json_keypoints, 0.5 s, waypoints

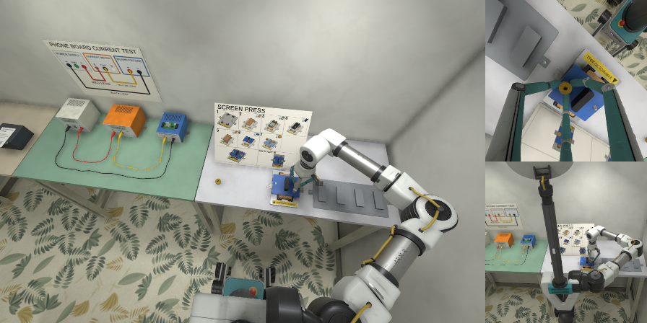R 525 -201 48, 0 0 -100, -11 99 0, 22, tips 0 -19 199, 16 7 199, -14 8 199. Base. Camera 83 -2 996, 50 5 -87, 10 -100 0
{"arm": {"points": [525.4, -201.2, 168.4, 527.9, -222.3, 48.4, 523.0, -180.4, 48.4], "thumb": [0.0, -18.8, 198.7], "index": [15.7, 7.1, 199.3], "middle": [-14.4, 8.0, 198.6]}, "base": [0.0, 0.0, 0.000]}

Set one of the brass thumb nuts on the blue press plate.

{"arm": {"points": [525.4, -201.7, 170.6, 544.5, -216.7, 50.6, 505.9, -186.7, 50.7], "thumb": [0.0, -21.7, 199.0], "index": [18.7, 9.3, 199.5], "middle": [-16.8, 9.6, 198.7]}, "base": [-0.3, -0.4, 0.000]}
